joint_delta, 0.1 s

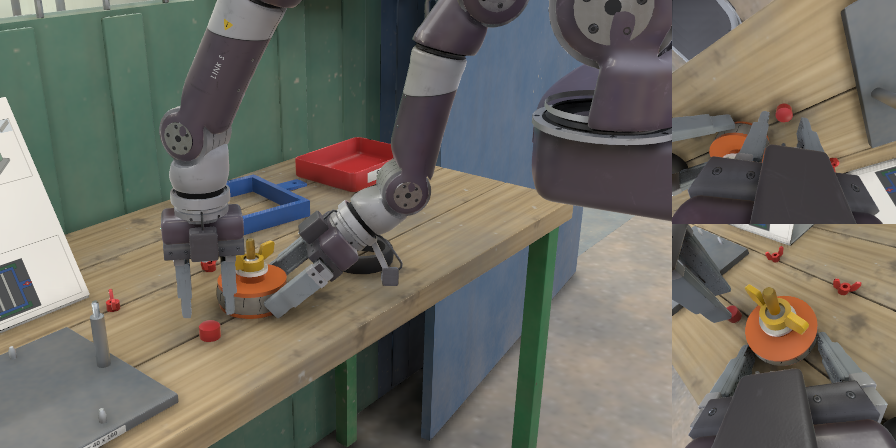R joints -35 54 68 45 0 -37 0, 484 110 821, 64 45 -62, 58 -82 0, 92. L joints 5 51 42 57 0 29 125, 506 230 848, 1 0 -100, 76 65 1, 42. Torso joints 809. Base. Camera -71 905 1312, 46 -80 -38, -87 -50 -1

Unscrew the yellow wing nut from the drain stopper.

R500506495497503509497487 L488446500534492524473500 B500500500
